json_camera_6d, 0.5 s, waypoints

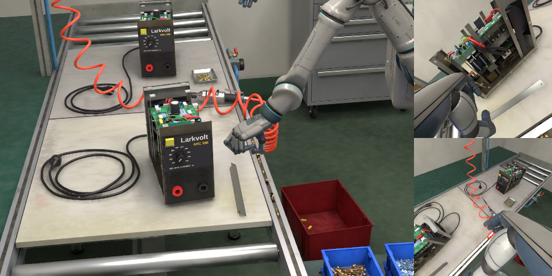R 137 -427 2106, -16 98 -14, -48 5 88, 93, tips 15 -10 122, 21 103 119, 4 105 123, -13 105 119, -28 101 98. L 105 49 1916, -2 90 44, 100 -2 9, 16, tips 17 -23 104, 17 -73 105, 6 -36 87, -8 -32 78, -18 -32 71. Camera 1802, -4 -90 -44
{"right": {"position": [0.137, -0.427, 2.106], "rotation": [-0.865, -0.204, -0.458, -0.476, 0.049, 0.878], "gripper": 0.093, "thumb": [0.015, -0.010, 0.122], "index": [0.021, 0.103, 0.119], "middle": [0.004, 0.105, 0.123], "ring": [-0.013, 0.105, 0.119], "little": [-0.028, 0.101, 0.098]}, "left": {"position": [0.105, 0.049, 1.916], "rotation": [-0.090, -0.440, 0.894, 0.996, -0.022, 0.090], "gripper": 0.016, "thumb": [0.017, -0.023, 0.104], "index": [0.017, -0.073, 0.105], "middle": [0.006, -0.036, 0.087], "ring": [-0.008, -0.032, 0.078], "little": [-0.018, -0.032, 0.071]}}

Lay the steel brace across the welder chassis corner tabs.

{"right": {"position": [0.137, -0.427, 2.106], "rotation": [-0.865, -0.203, -0.458, -0.477, 0.050, 0.878], "gripper": 0.093, "thumb": [0.015, -0.010, 0.122], "index": [0.021, 0.103, 0.119], "middle": [0.004, 0.105, 0.123], "ring": [-0.013, 0.105, 0.119], "little": [-0.028, 0.101, 0.098]}, "left": {"position": [0.084, 0.121, 1.948], "rotation": [-0.066, -0.438, 0.897, 0.996, -0.078, 0.035], "gripper": 0.016, "thumb": [0.017, -0.023, 0.105], "index": [0.017, -0.073, 0.105], "middle": [0.006, -0.037, 0.087], "ring": [-0.008, -0.032, 0.078], "little": [-0.018, -0.033, 0.071]}}
